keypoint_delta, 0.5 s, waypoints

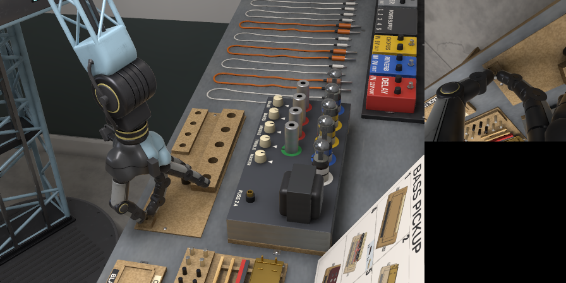R -185 837 929, 0 100 0, 77 0 64, 3, tips 0 -14 176, 30 125 156, 0 12 179, -30 125 157. Camera 867, -4 59 80, 100 7 0

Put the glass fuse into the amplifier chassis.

R524452499503500502496500497t500506497i500488509m500488495r500489509
